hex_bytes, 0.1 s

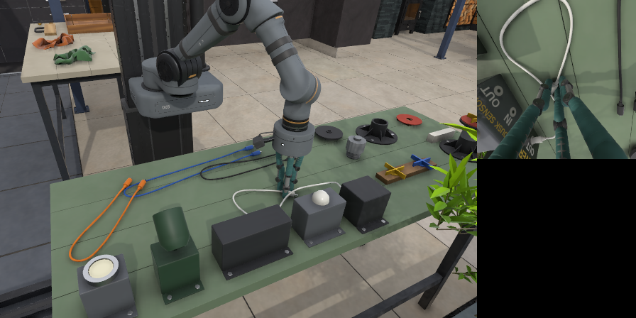R 149 558 700, 0 100 0, -79 0 61, 18. Base. Camera 1391, 2 55 84, 100 -4 0

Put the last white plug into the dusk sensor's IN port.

8268837837FE80181DFFF800800800
